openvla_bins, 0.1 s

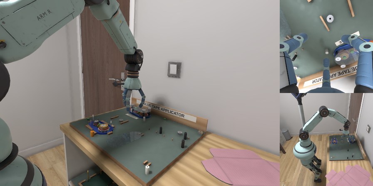R -43 65 787, -5 97 22, 26 -20 95, 83, tips 0 -55 147, 40 23 147, -41 24 147. Base. Camera 357, 4 -97 -23

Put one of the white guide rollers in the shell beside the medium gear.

144 129 134 128 121 126 117 128 130 128 126 127 128 130 127 128 128 128 128
